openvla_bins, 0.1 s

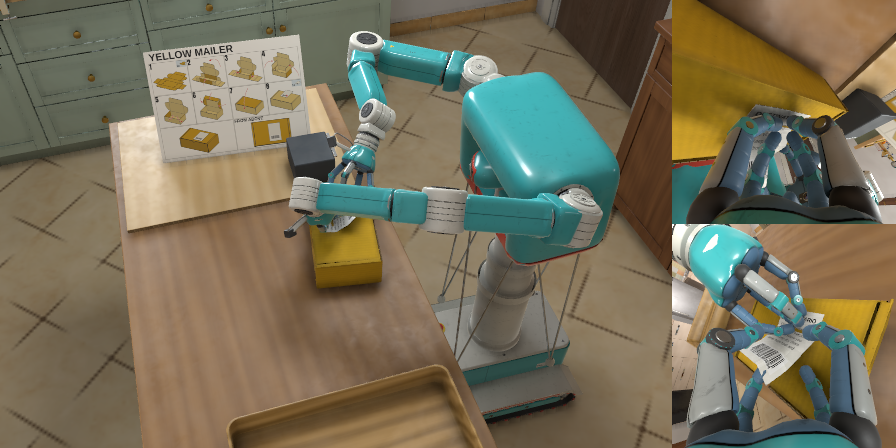R 23 -67 1703, -37 92 -10, 29 22 93, 59, tips 0 -37 123, 36 0 124, 0 36 124, -36 0 124. L -22 -20 1700, 19 19 96, -98 -1 19, 13, tips 0 13 123, 11 0 122, 0 -13 123, -13 0 123. Base. Camera 1329, -2 -68 -73

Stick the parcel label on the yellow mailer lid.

127 127 127 130 122 130 174 128 128 128 128 128 128 128 128 128 125 128 127 128 128 128 128 128 128 28 128 128 128 128 128 128 128 128 128 128 128 128 128 128 128
